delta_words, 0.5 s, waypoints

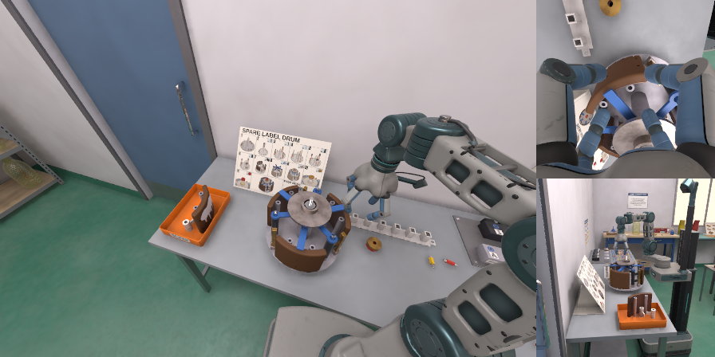R 288 484 368, 0 100 0, -93 0 -36, 70, tips 0 -44 158, 44 0 157, 0 45 158, -45 0 158. Base. Camera 739, 0 71 70, 100 0 0

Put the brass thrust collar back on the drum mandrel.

R right 121 down 160 near 16 cw 9 open 1t500500500i500500500m500500499r500500499 B500500500
